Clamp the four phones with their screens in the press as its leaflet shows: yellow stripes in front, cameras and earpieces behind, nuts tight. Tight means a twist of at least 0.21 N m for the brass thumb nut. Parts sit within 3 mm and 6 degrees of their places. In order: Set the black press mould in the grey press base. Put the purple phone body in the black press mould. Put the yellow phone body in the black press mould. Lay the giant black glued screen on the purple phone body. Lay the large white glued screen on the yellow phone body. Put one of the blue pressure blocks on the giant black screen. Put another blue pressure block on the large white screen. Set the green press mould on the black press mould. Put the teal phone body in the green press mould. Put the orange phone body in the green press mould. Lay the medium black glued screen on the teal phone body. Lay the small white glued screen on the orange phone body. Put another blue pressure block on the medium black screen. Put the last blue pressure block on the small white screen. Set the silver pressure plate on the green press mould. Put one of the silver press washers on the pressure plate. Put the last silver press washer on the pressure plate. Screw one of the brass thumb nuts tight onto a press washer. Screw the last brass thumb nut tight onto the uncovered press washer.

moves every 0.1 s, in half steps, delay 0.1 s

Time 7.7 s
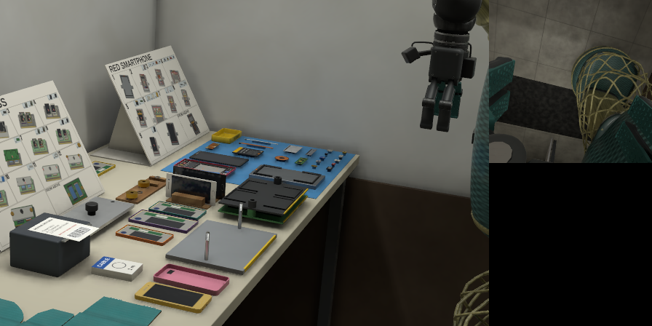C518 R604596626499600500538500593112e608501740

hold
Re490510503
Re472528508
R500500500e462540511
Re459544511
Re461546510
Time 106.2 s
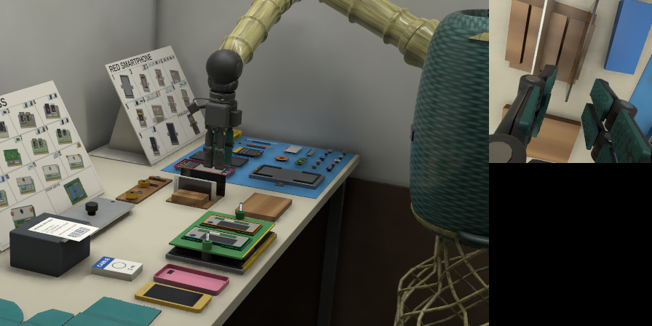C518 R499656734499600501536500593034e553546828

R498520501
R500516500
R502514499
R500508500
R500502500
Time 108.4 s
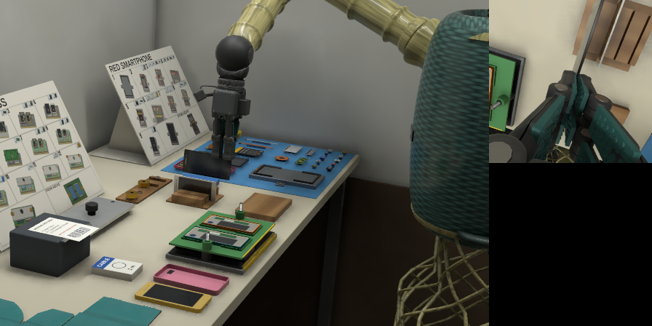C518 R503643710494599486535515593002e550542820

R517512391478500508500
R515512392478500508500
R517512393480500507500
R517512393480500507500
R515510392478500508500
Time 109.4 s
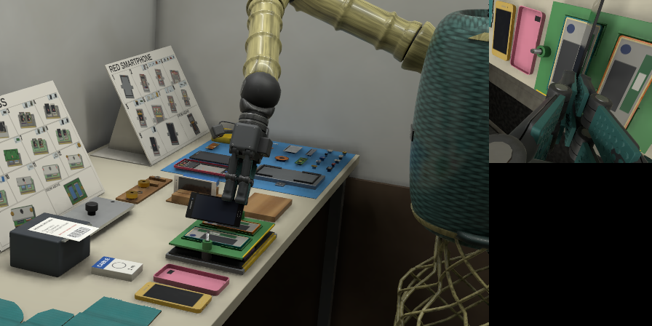C518 R511649651482586452530552580002e532550787

R505502469493500504500
R502502487
hold
hold
hold
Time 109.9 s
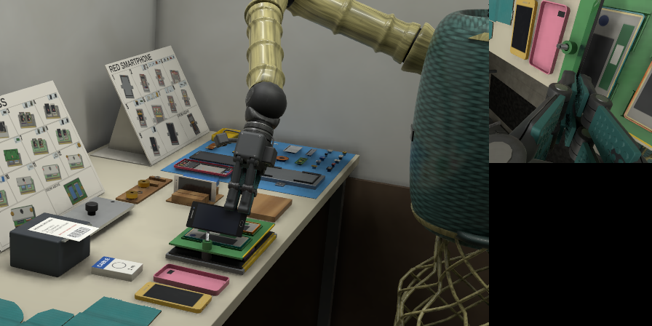C518 R512650642480582447528557577002e530552781

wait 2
R499512498
R497524497498502501500
R499524498
R500516500
R503506500
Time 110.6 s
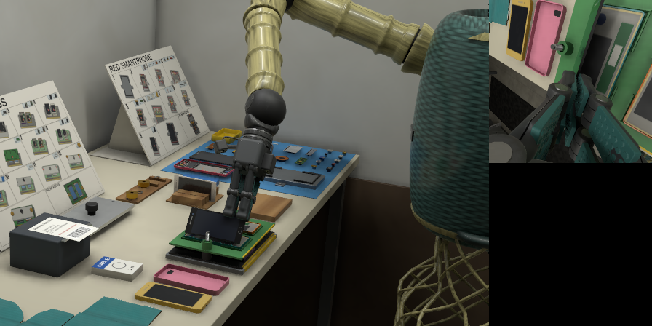C518 R512654642479582447529557577002e529555780

R504502499
R502500499
R497500500500500500510
R497498500500500500508
hold
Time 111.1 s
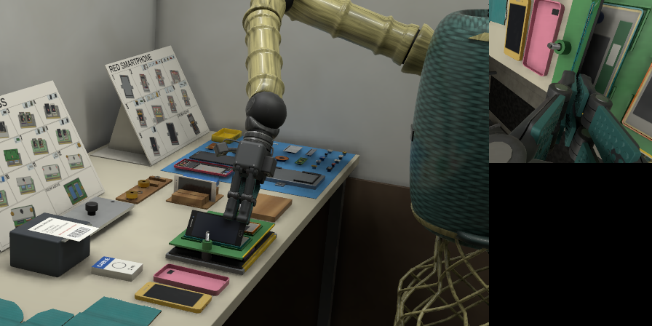C518 R512655642479582447529557577003e529555780

hold
R501502502
R502506506
R505510509
R505512509
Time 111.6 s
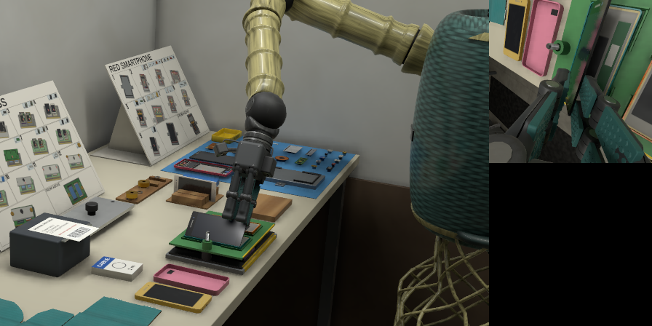C518 R512656642479582447529557577014e529555781

R503516510
R502518509
R501518507
R502516506
R501514504
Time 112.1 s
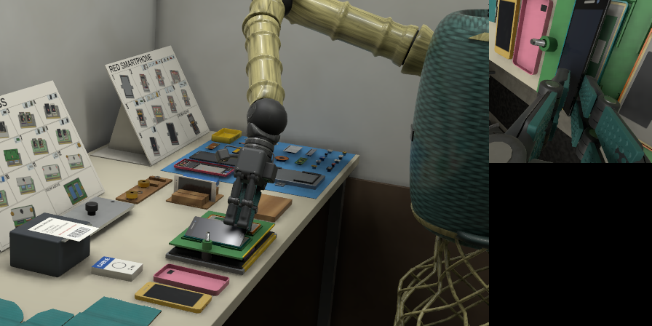C518 R513660645479582447528557577014e528558782

R502510506
R505508509
R505508509
R504506507
R501502504
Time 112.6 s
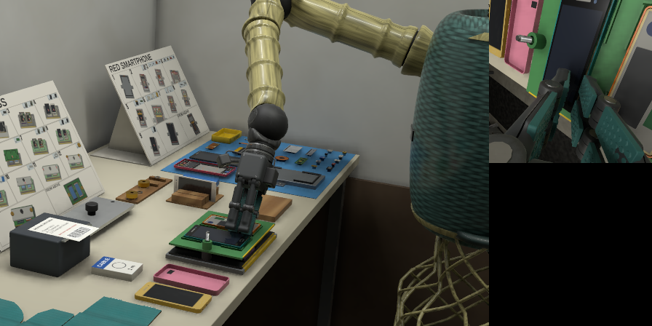C518 R514663647479582447529557577014e528560784

R501500502
hold
hold
R500476500e505484503
R498452504502500499526e514460507
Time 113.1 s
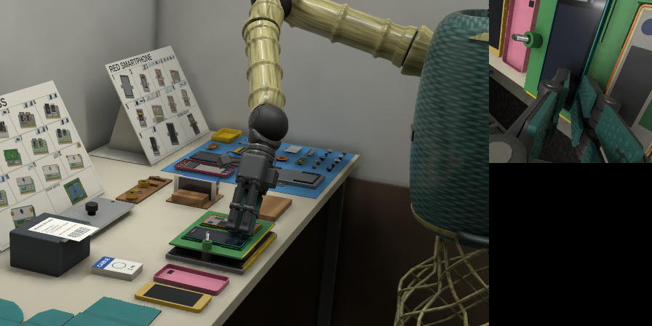C518 R514663648479582447529557577014e528561784

R496448520506500498500e520448514
R490456538507500496500
R482466562513500494500
R478478585519500492500
R476488595522500492500
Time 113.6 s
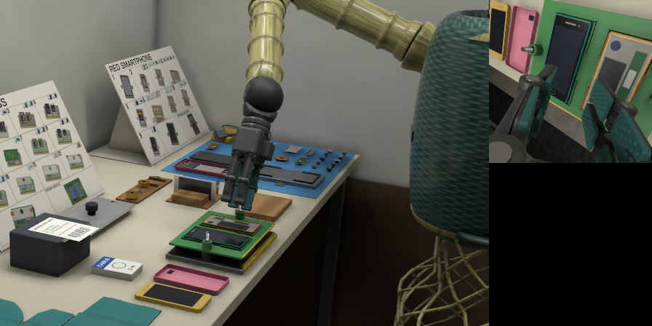C518 R511651659482587454531550581040e534548790

R474494596522500492500
R473502597522500492500
R474510599523500493500
R475514597525500492500
R474514596523500490500
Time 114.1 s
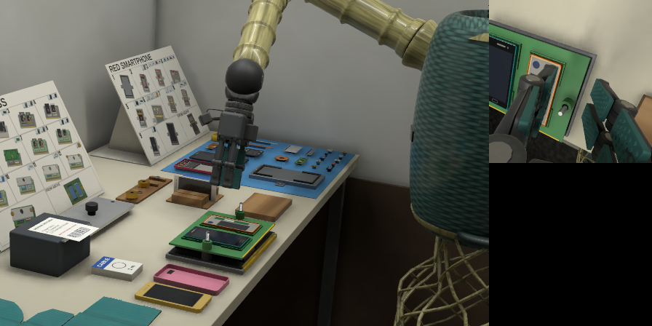C518 R504651686488595472534530589040e541544804

R473514597522500492500
R475514597523500493500
R475514597525502492500
R476512592522502492500
R480510572518500493500
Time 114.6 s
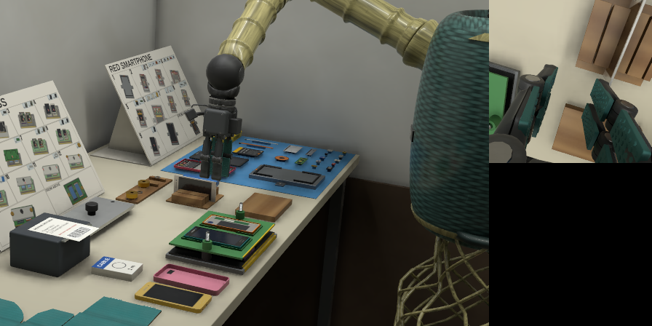C518 R497654712496600492536509593040e545544813

R486508551513500497500
R492504528509500498500
R496500511
R500502503503500500500
R500502500
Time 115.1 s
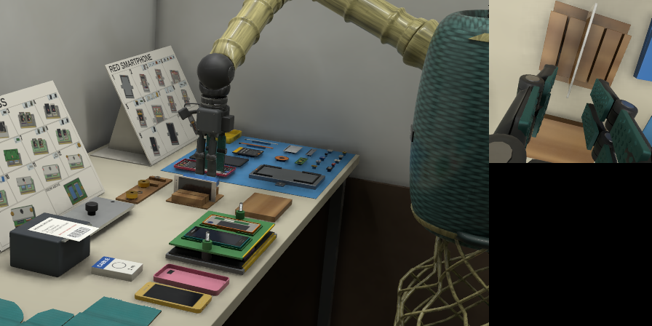C518 R495656722500600500536500593040e547544816

hold
hold
hold
R500512500500498500472
R500524500
R500526500
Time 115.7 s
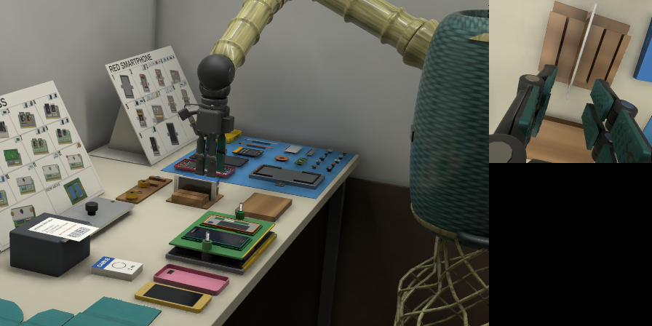C518 R495656722499600500536500593040e546545816

R500520500
R502516499
R502514499
hold
hold
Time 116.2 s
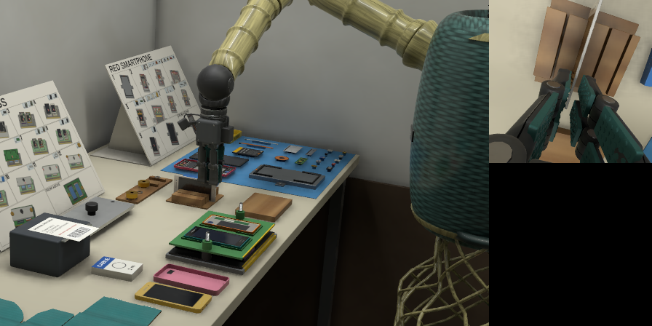C518 R495663722499600501535500594012e544547815

R500498500500500500488
hold
R499500498
hold
hold
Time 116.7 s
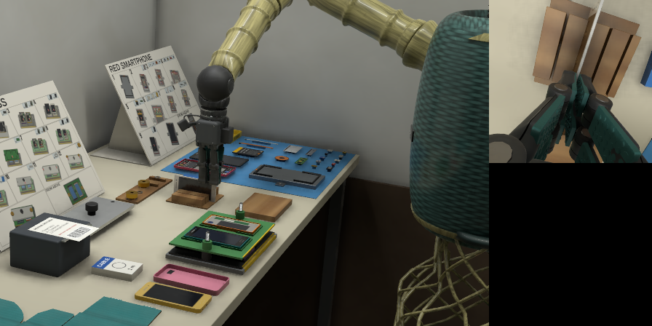C518 R495663722500600501535500594002e544548815

hold
R500474500
R502448499
R505440490498500501500
R509448477494498502500
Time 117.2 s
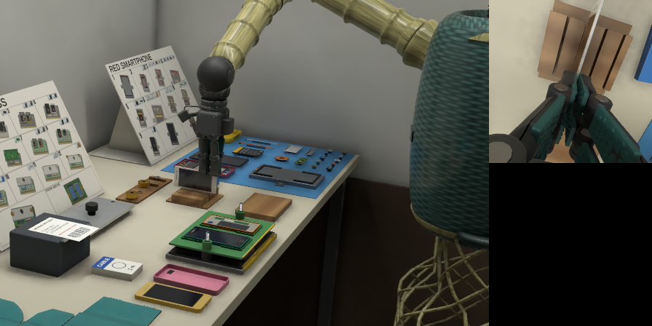C518 R495657722499600500535500594002e546545816

R520464449485500505500
R531476423478500508500
R538478409474500509500
R540478402474500509500
R540478400472500511500
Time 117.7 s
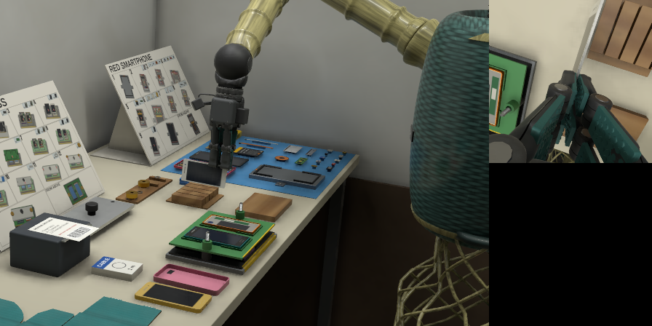C518 R502647704492598483534518592002e548542815

R542480401471500509500e490496479
R540490402471498509500
R539504404471498509500
R540522405472500508500
R537534411474500509500
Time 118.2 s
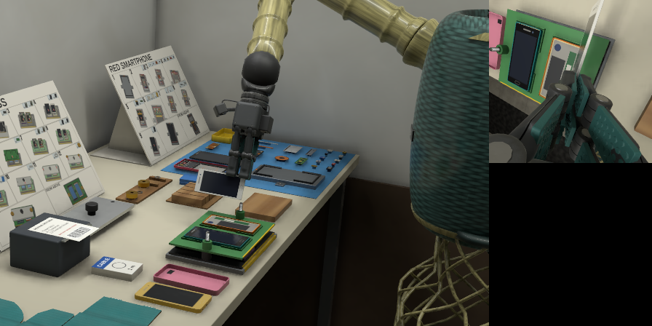C518 R513644677484590459531544584002e544541808

R531532429480500507500
R522524452485500505500
R512514474490500503500
R505506490
R502502496
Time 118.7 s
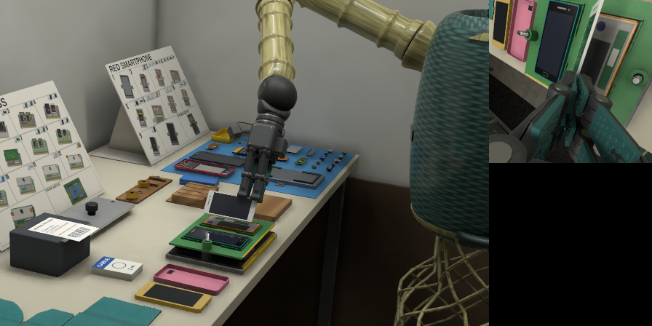C518 R519651662479582447528557577002e537547799

hold
hold
hold
hold
R502514499
R502526499
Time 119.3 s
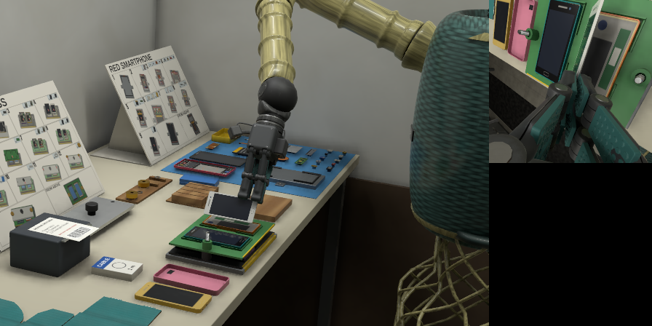C518 R519651662479582447528557577002e537548799

R499524498
R497514500
R503506500
R504502499
hold
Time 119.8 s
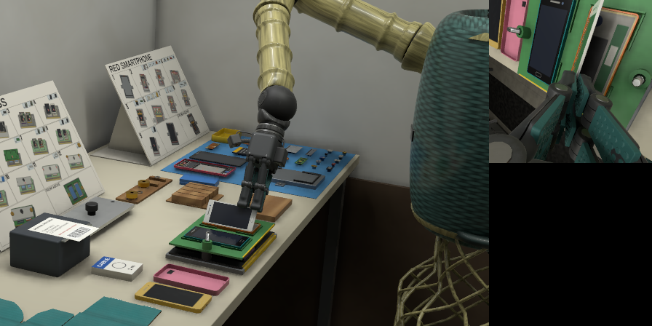C518 R519656662479582447528557577002e535552798

R500500500500500500510
R498500501500500500508
hold
hold
hold
R503504503e498510507
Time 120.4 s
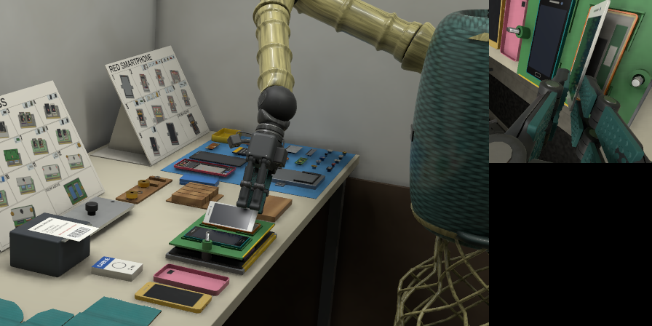C518 R519656662479582447528557577014e535552798

R504510507
R502514509
R504516507
R504516507
R502516506
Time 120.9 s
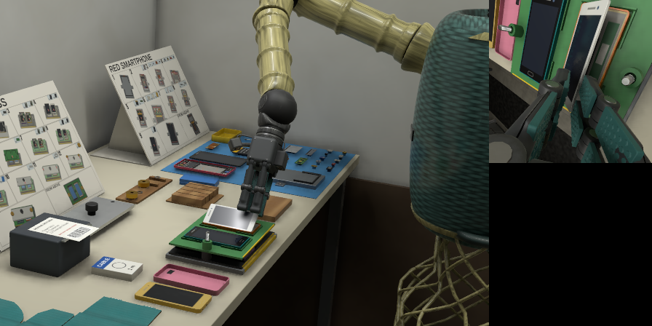C518 R520659664479582447528557577014e535555800

R501514504
R503510503
R504508505
R504508507
R503508510
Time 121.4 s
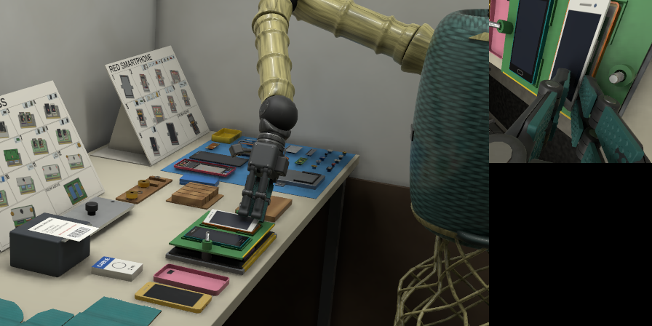C518 R520662665479582447528557577014e534558801

R502506509
hold
R501502502
hold
hold
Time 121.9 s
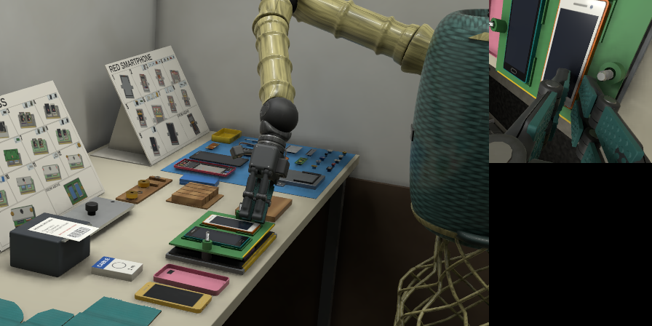C518 R521664667479582447528557577014e534559803

R500474500
R500448500500500500540e517454504
R500428506503500500540e526436506
R496426514504500499540
R489446533506498498523
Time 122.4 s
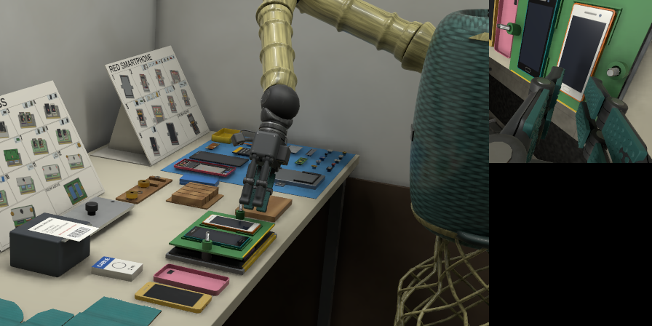C518 R521654668479582447528557577037e538550804

R482474555510498497500
R473500576515498495500e529484543
R469516590519496494500
R470522594519496494500
R469520593519498494500
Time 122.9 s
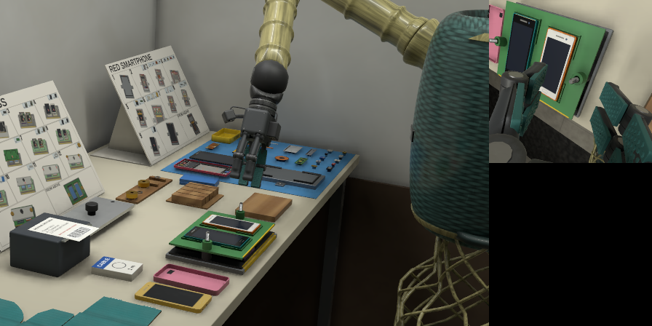C518 R515648685483588456528547584060e547541813

R469522593519498494500
R469522593519496494500
R469524595519496494500
R469522595520498496500
R469522593522498495500
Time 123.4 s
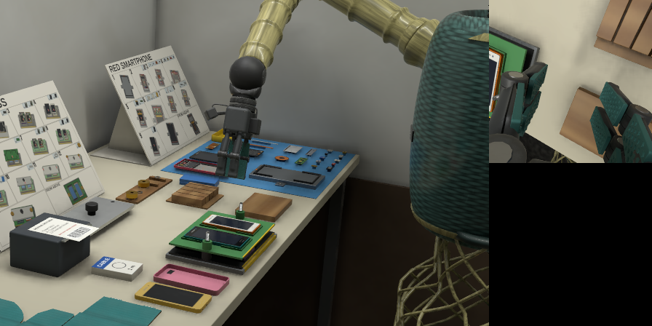C518 R507654711490595471528531591060e553544826

R469522593520496493500
R467522594519496494500
R469522595520498496500
R469522593520498496500
R469522587520496496500
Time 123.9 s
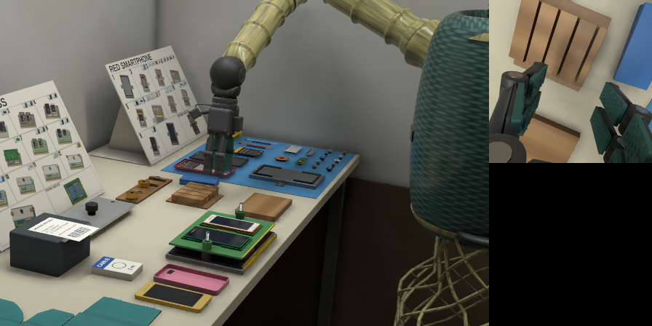C518 R499660737496599488526513596060e558547834

R475516572517496496500
R482512552513498497500
R491506526
R497502508
hold
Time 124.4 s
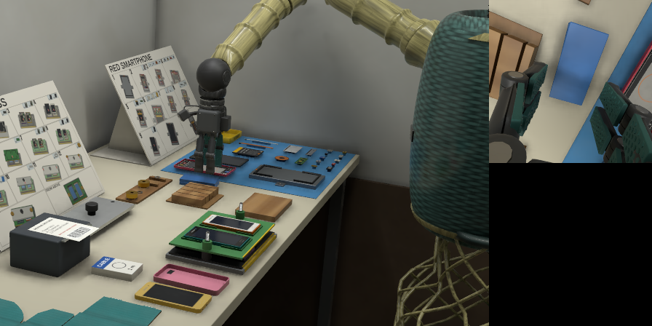C518 R493664754500600500524500597060e559548836

hold
R499514498501502502494
R499528498
R500530500
R500524500
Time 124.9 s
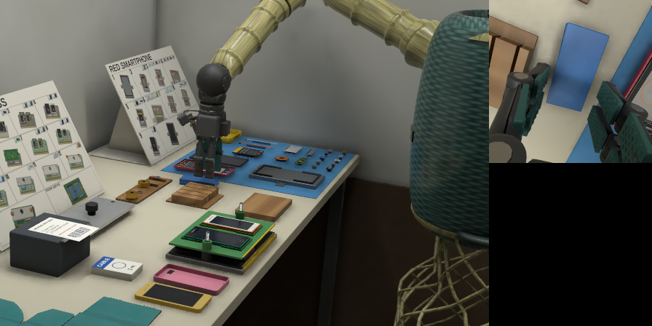C518 R493668754499600501525499597054e558549835

R502518499
R502514499
hold
hold
R500500500500500500484
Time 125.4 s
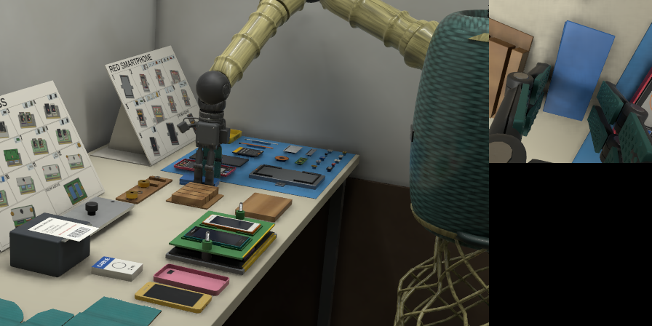C518 R493672755499600501525500597054e556551835

hold
hold
hold
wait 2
R501474492
R503450479
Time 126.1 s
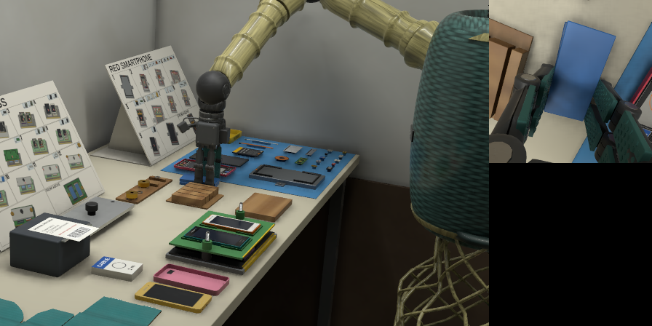C518 R493672754499600501525500597045e556551835

R507450449500502500500
R510462423
R510476404502502499500
R512482395e459476424
R514486393500504500500e459478422
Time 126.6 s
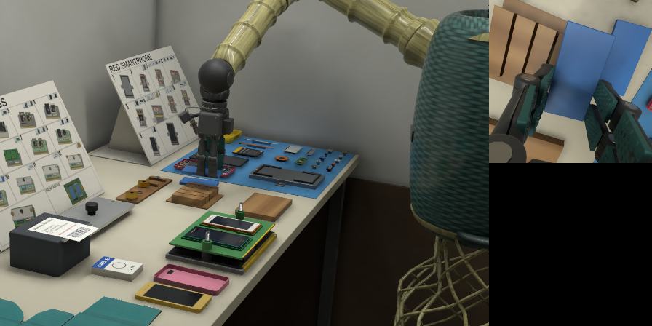C518 R495661736499600501526499596045e552545825

R515484392e463484423
R514486393e465488422
R514486393498502501500
R514484393498504501500
R514484393
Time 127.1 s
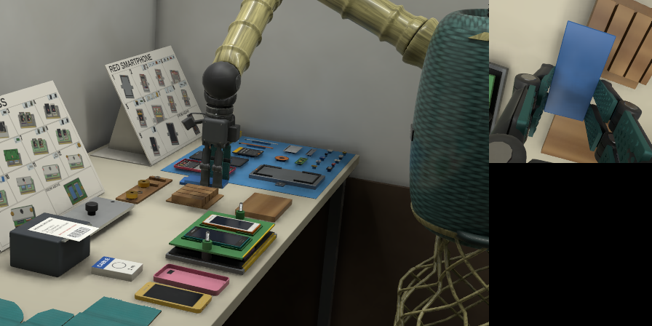C518 R499657706499600501529499596045e542540803

R514486393499502498500
R514486393499504498500
R513488392e482494408
R515492392500502500500
R515498392
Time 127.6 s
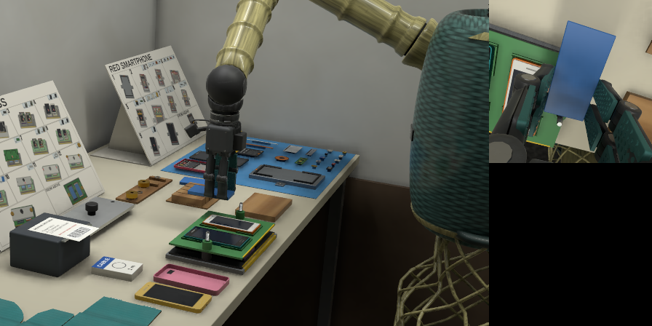C518 R502653676499600501532499595045e535539778

R514508393498502501500
R512514395498504501500
R512514397e493516406
R512512416
R509508440498502501500
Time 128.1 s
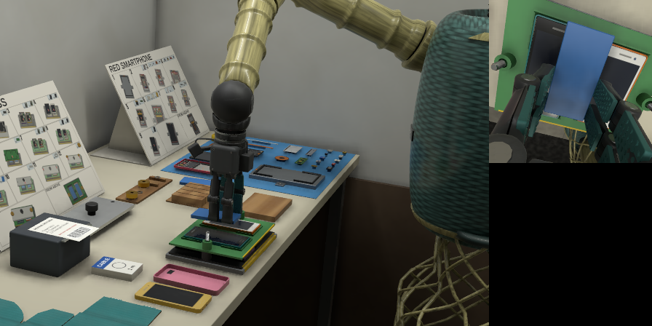C518 R506656647499600502534499594045e531543752

R504504470
hold
hold
hold
R500510500
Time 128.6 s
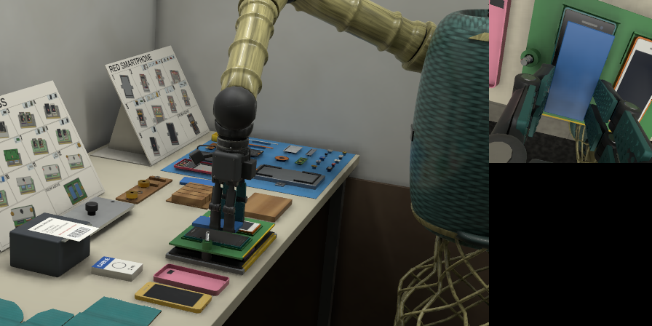C518 R507657641499600501535500594045e531544744

R500522500
R500524500
R501518502
R501514502500498500500
R500510500500498500510
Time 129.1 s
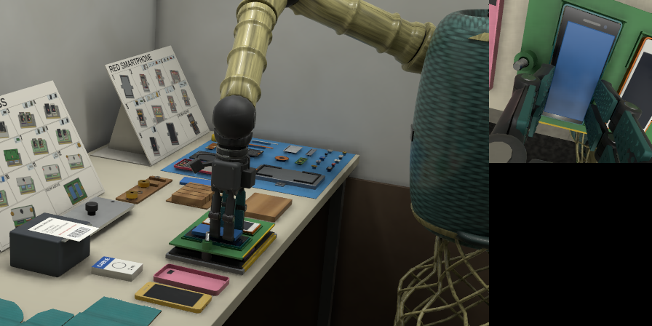C518 R507662641499600501534499594045e530547744

R500506500500500500508
hold
R500500500
hold
hold
R500474506
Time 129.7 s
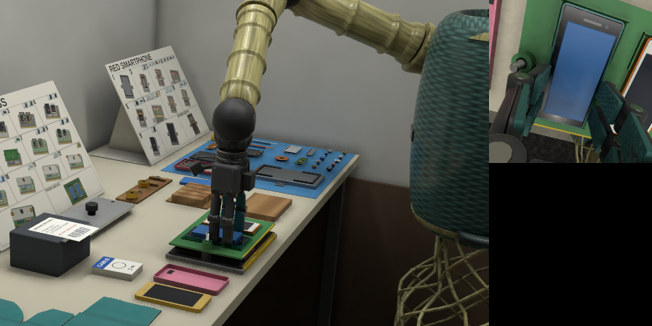C518 R507663641499600501534500594053e530548743

R499450517500500500507
R497452545500498500500e511466546
R492468573e510470567
R487484593499498498500e508480586
R486494604e508486593
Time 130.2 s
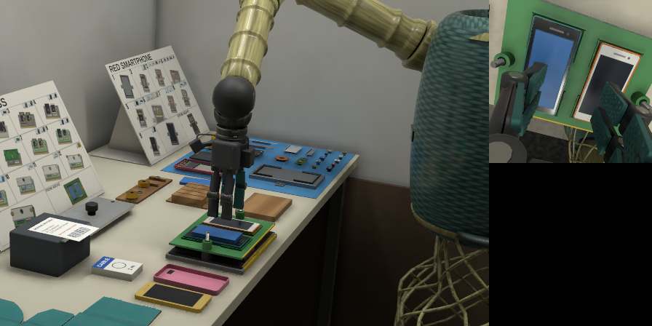C518 R506654651499600501533500594060e532541754

R486500610502498499500
R486506610502496499500
R486512607
R486516607500498500500e518500585
R486516607501498502500
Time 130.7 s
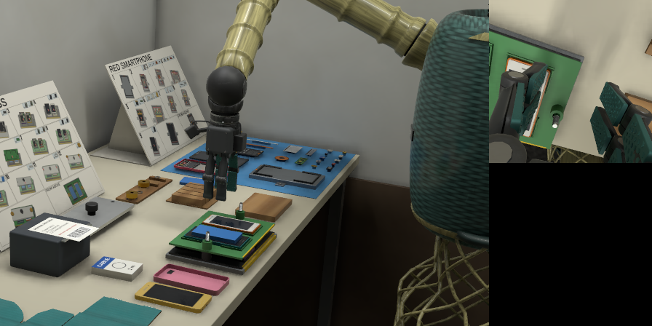C518 R502655680500600500531500595060e535540780

R488514605503496500500
R486516607
R486518607500498500500
R486516607500498500500
R488516605502498499500
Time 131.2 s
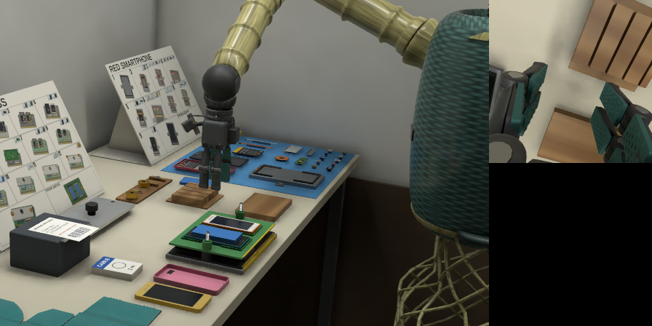C518 R498660713499600500528500596060e542542805

R488516605502498499500e536510572
R486516607501496502500e540508571
R486514607
R487516601500498500500
R488514584
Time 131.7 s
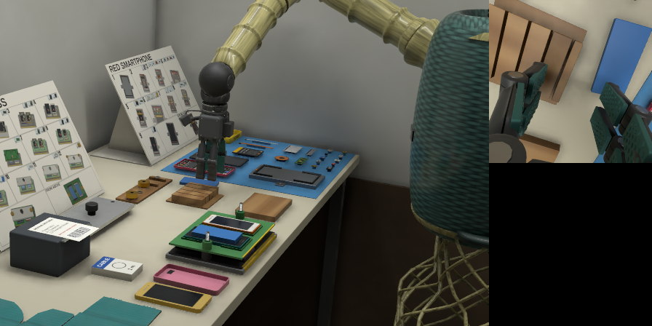C518 R494664743499600500525500597060e552545826

R491510560
R496504532503498500500
hold
hold
hold
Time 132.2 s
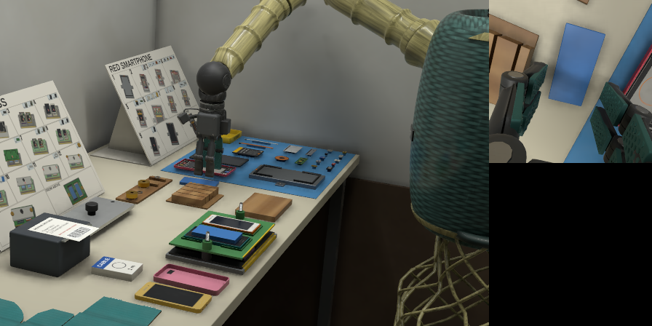C518 R493666754499600501524500597060e558548835

R500514500500498500494
R500526500
R500530497500498500500
R500524497500496500500
R502518499
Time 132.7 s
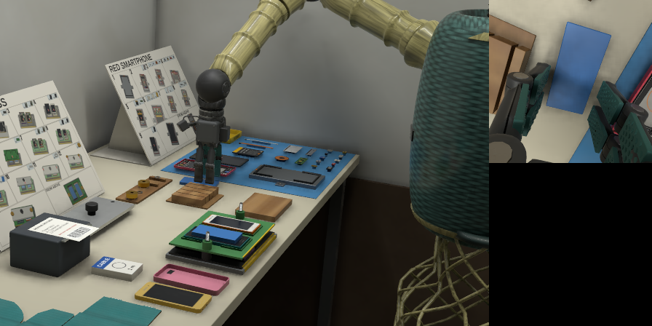C518 R493672754499600501522500597054e556551835

R500514500
R500508500
hold
hold
R500498500500500500484
hold
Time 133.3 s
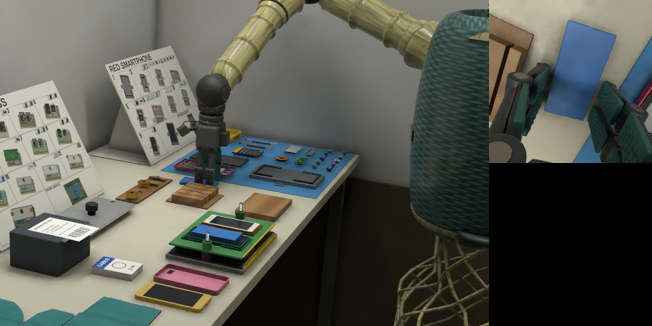C518 R493674754499600501522500598054e555552834

hold
hold
hold
R502500499500500500493
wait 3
R501472492
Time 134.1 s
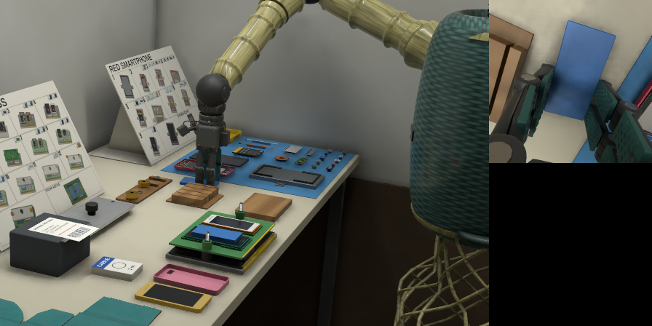C518 R493674754500600500522500598045e555552834

R503446482
R510438457500502500500
R517448430500504500500
R520464412502504499500
R522476400500504500500
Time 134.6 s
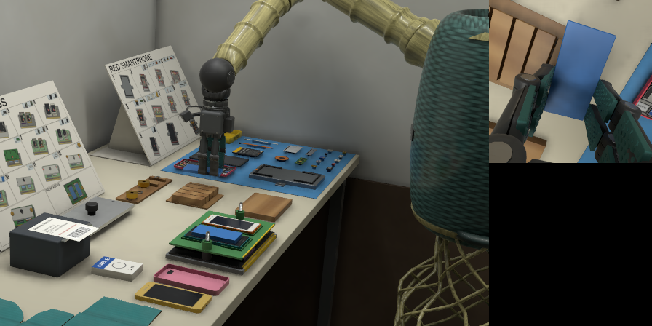C518 R496661743499600500524500597045e555546830

R525484397500504500500
R525484397500504500500
R524484395500504500500e468478422
R524484395500504500500e469480418
R525484397499504498500e472484421
